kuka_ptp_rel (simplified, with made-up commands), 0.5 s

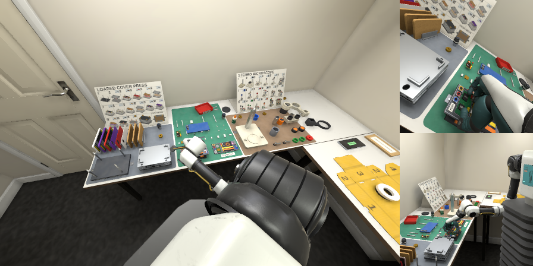R joints -8 13 108 -4 -66 42, 407 -327 820, 6 11 -99, 84 -54 -1, 20, tips 16 22 107, 17 70 108, 7 43 74, -10 40 66, -21 39 59. Torso joints 405. Base. Head -47 49. Camera 49 -60 1505, 45 -48 -76, -73 -69 1

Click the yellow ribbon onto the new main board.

PTP_REL {A1 -5.03, A2 13.21, A3 2.54, A4 20.36, A5 7.55, A6 -11.11}
GRIP(14.9)
SET_thumb({thumb_x 0.5, thumb_y 1.9, thumb_z -0.7})
SET_index({index_x 0.3, index_y -1.5, index_z -0.9})
SET_middle({middle_x 0.0, middle_y 0.0, middle_z -0.5})
SET_little({little_x 0.0, little_y 0.2, little_z 1.0})
